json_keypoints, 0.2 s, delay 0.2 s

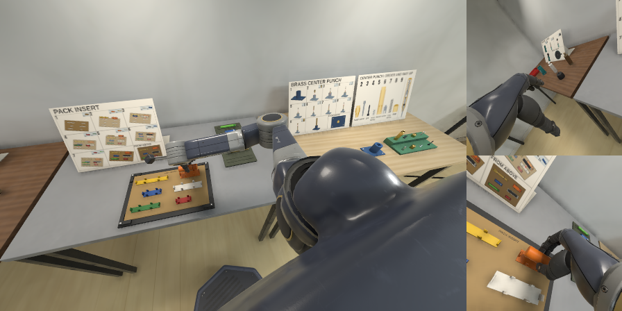R 556 -171 70, 0 0 -100, 87 -49 0, 20, tips 15 28 124, 23 64 125, 6 64 125, -10 43 56, -22 42 51. L 484 426 254, 33 18 -93, -82 -43 -37, 96, tips 15 12 123, 21 -106 124, 4 -106 125, -13 -107 122, -28 -104 102. Base. Head -40 48. Camera 94 -50 626, 51 -43 -74, -64 -77 0
{"right": {"points": [556.3, -170.8, 189.5, 538.7, -160.7, 69.6, 573.8, -180.4, 69.5], "thumb": [14.7, 28.4, 123.9], "index": [23.1, 63.5, 125.5], "middle": [5.8, 63.8, 124.7], "ring": [-10.0, 43.0, 55.6], "little": [-21.8, 41.9, 51.3]}, "left": {"points": [444.7, 404.7, 365.6, 436.5, 400.9, 232.6, 531.6, 451.2, 275.8], "thumb": [15.0, 12.0, 123.1], "index": [21.1, -105.7, 124.2], "middle": [4.0, -106.2, 125.3], "ring": [-12.6, -106.9, 121.5], "little": [-28.2, -104.4, 102.2]}, "base": [0.0, 0.0, 0.000], "head": [-0.697, 0.837]}

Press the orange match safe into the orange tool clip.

{"right": {"points": [556.8, -169.7, 180.0, 545.4, -163.5, 60.0, 567.6, -175.5, 60.0], "thumb": [18.6, 61.1, 110.8], "index": [21.6, 45.6, 118.5], "middle": [5.2, 48.3, 118.0], "ring": [-10.1, 43.3, 55.4], "little": [-21.4, 41.8, 51.3]}, "left": {"points": [444.6, 404.8, 365.6, 436.4, 400.8, 232.6, 531.5, 451.2, 275.9]}, "base": [0.1, 0.2, 0.000]}
